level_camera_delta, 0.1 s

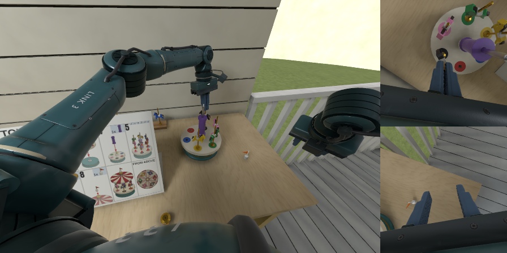R 351 298 261, 39 85 36, 68 0 -73, 46. L 69 314 510, 10 98 -14, -80 0 -61, 3. Base. Head 20 40. Camera 501, 0 64 77, 100 0 0

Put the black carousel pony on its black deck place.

R500500500 L500506500501500500497 B500500500
